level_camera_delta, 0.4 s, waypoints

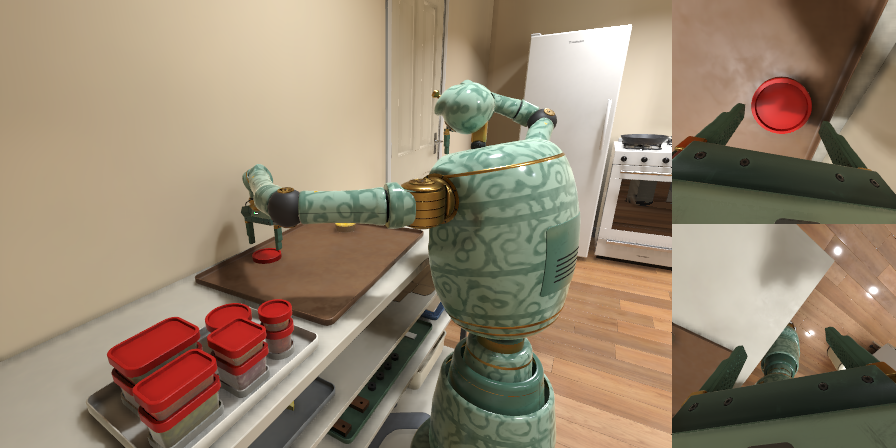R 477 211 1435, 0 100 1, 97 0 23, 110. L -248 428 1090, -1 100 1, -85 -1 52, 104. Base. Camera 484, -1 33 95, 100 5 0

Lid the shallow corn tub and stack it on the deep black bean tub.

R500500500 L502538496 B500500500
